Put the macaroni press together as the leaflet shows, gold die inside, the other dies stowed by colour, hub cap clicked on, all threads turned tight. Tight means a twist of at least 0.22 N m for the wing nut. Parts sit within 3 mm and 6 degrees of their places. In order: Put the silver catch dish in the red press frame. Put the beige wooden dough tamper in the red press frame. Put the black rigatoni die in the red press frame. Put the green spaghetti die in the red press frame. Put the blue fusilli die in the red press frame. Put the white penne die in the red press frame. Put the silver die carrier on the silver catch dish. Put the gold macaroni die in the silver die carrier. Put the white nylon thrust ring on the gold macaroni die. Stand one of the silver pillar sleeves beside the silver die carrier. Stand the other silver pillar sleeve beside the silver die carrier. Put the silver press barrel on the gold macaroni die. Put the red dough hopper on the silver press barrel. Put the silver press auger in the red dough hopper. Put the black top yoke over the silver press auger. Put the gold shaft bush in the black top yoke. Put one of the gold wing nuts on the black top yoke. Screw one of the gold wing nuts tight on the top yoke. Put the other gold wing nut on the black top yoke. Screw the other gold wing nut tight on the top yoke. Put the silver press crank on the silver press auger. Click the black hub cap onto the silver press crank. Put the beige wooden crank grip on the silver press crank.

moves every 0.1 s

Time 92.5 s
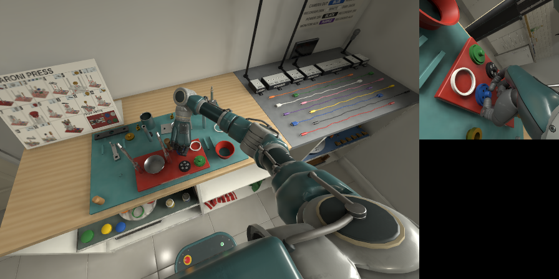C556 R468650342463592486520494402009t518530607i518562608m506545563r490543556l478542551e536602319

R500500499m500498507l500499503
Rt499500500m500499507r500498506l501498505
Rt500501500m500500506r500500504l501500503
Rr500501503l500500503
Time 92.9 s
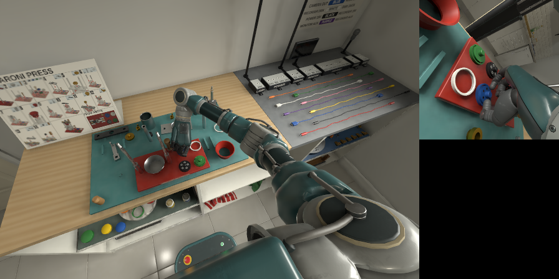C556 R468650342463592486520494402013t517527606i517566608m506543572r490541562l478540556e536602319

R499498499t500501500r500500502l500500502e501494504
R500493499m500500501e504490507
R503488500500501500500l501500501e508488508
R511486503500505500500r500499501l501500501e517491505
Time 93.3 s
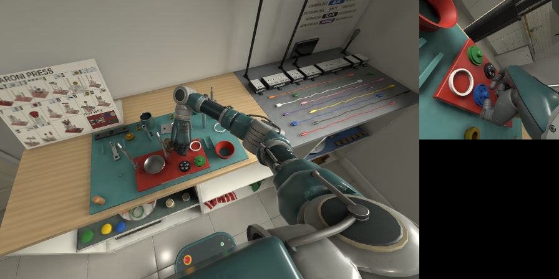C556 R468647342463592487520494402012t517528606i517567608m506543574r490541564l478540558e539599321

R521486506500509499500
R532490510500514499500r500499501
R539495512500517499500r500500501
R542498513500519499500
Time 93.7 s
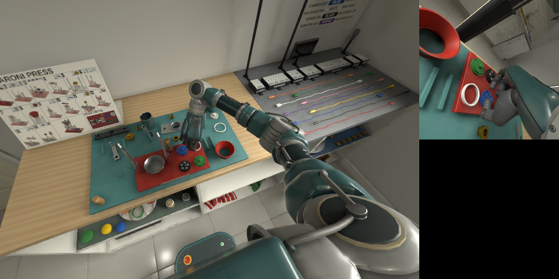C556 R481643346462592494501494400012t517528606i517567608m506543574r490540565l479540559e553597319

R541499514500519499500
R540499515500518499500
R540499515500518499500
R539500518500518499500
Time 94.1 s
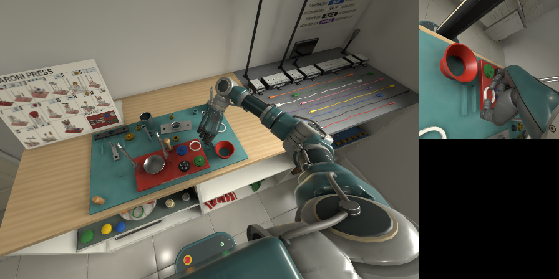C556 R498643353464593504474494404012t517528606i517567608m506543574r490540566l479540559e569596314

R537500522499519499500e524491493
R531500527499519499500e515490497
R525500532500518498500
R513501537500518498500
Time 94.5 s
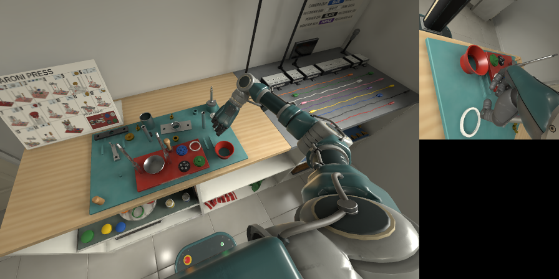C556 R512643365468594512449493414012t517528606i517567608m506543574r490540566l479540559e575593312

R501501540500519499500
R489500541500519499500
R483500540500518498500
R480502538500518499500
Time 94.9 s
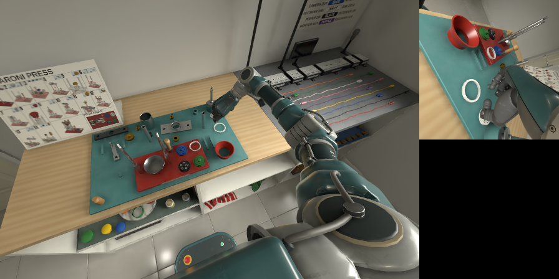C556 R510644383473595519427493432012t517528606i517567608m506543574r490540566l479540559e566592318

R480504535500517499500
R485507525501513499500
R490510515501509499500
R495508506
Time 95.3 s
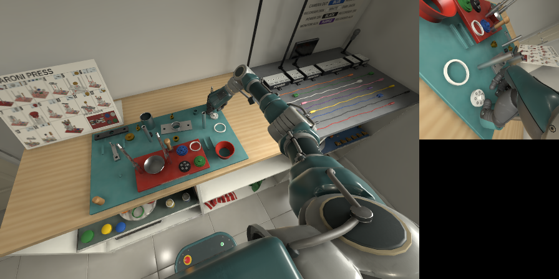C556 R505647394478595522416493446012t517528606i517567608m506543574r490540566l479540559e555591322

R497502501
hold
hold
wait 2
R499498498
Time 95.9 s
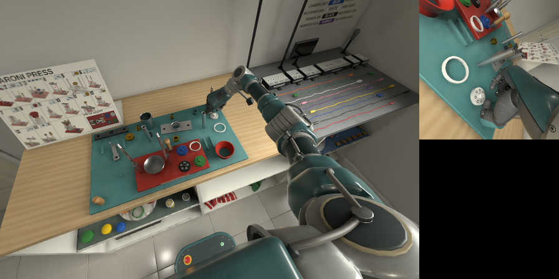C556 R504649395479595523415494448012t517528606i517567608m506543574r490540566l479540559e554591323

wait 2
R500499498
hold
Rt500501500i500498500
R500503498t500502499i500497499
R500508498t500501500i500498500
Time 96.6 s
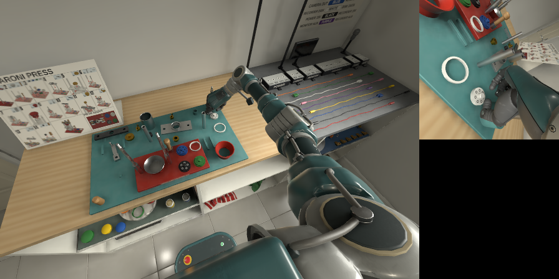C556 R504649395479595523415494448010t517529606i517565608m506543574r490540566l479540559e554591323

R500511498t500502499i500498499
R499511498t500500501i500500501
R499508498i500501500
R500505498i500501500
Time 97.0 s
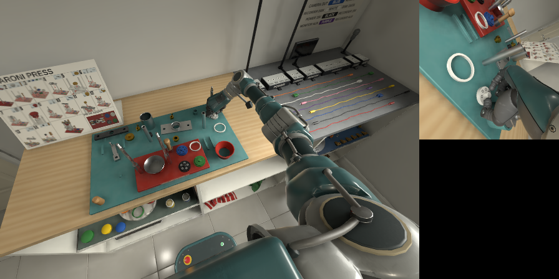C556 R504654395479595523415493448009t517530607i518565608m506543574r490540566l479540559e551592323

hold
Ri500499500
Rt500502500i500498500
Rt500505500i500495500
Ri501495500
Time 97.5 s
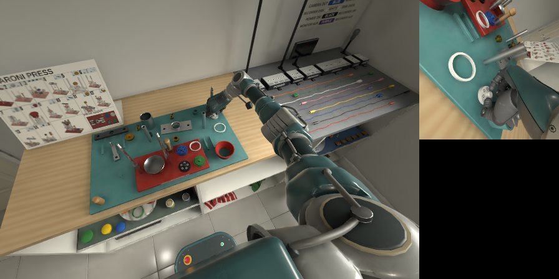C556 R505655395479595523415494448007t517532607i518563608m506543574r490540566l479540559e551592323

Ri501495500
Rt501497500i501495500
Rt501498499i500499499
Rt501502498i500497498m500500498r500500498l500500499
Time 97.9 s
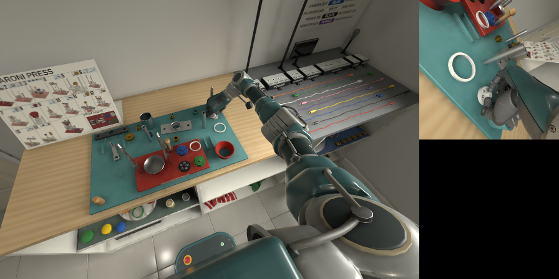C556 R505654395479595523415494448005t517531607i519558608m506543574r490540566l479540559e551592323

Rt501507497i501496497m500500497r500500497l500500497
Rt500505498m500500497r500500497
Rt500503499i500497499m500500497r500500497l501500498
Rm500500497r500500497l501501498
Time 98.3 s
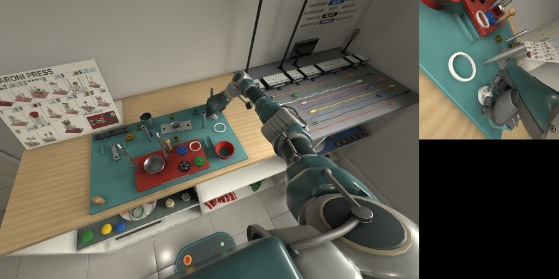C556 R505655395479595523415493448002t518534606i519558607m506544571r490540562l479540556e551592323

Rm500500497l500501498
Rt500502499m500500497r500501498l500500498
R499498498l500500498
R499491498
